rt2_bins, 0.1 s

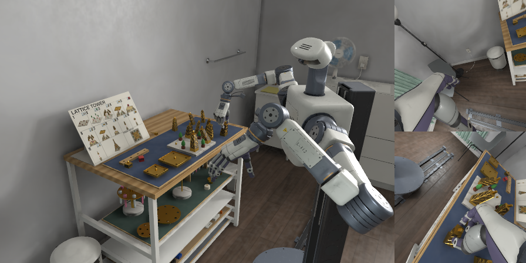R 333 -553 89, -17 -24 -96, 56 78 -29, 11, tips 15 29 125, 16 66 126, 6 43 74, -9 40 66, -21 40 59. L 405 363 299, 0 0 -100, -100 0 0, 96, tips 15 12 123, 21 -106 124, 4 -106 125, -13 -107 122, -28 -104 102. Base. Camera 530 1212 806, -2 -92 -40, -100 1 1

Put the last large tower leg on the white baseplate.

0 128 128 128 128 128 128 242 128 130 128 128 126 128 128 128 128 128 128 128 128 128 128 128 128 128 128 128 128 0 128 128 128 128 128 128 128 128 128 128 128 128 128 128 128 128 128 128
